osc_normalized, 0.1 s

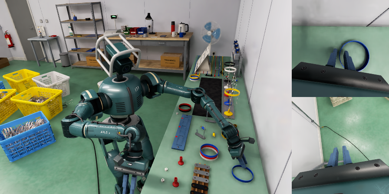R 630 -286 275, 30 -40 -87, -77 -64 2, 15. L 685 386 27, 45 19 -87, 39 -92 0, 22. Base. Camera 1049 -444 887, -75 46 -47, 55 84 -6

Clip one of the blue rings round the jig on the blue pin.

[0.000, 0.000, 0.000, 0.000, 0.000, 0.000, 0.73, 0.009, 0.000, -0.021, 0.000, 0.000, 0.000, 0.60, 0.000, 0.000, 0.000]
